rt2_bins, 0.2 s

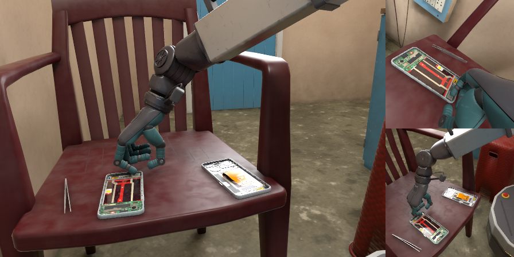R 654 128 444, -19 -3 -98, 65 74 -15, 6, tips 17 31 104, 17 69 108, 7 37 87, -8 32 78, -18 32 70. Camera 186 525 719, 61 -73 -29, -77 -63 -3

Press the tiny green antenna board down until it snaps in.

0 129 128 135 128 128 128 229 128 128 128 128 127 127 128 128 128 128 128 128 128 128 128
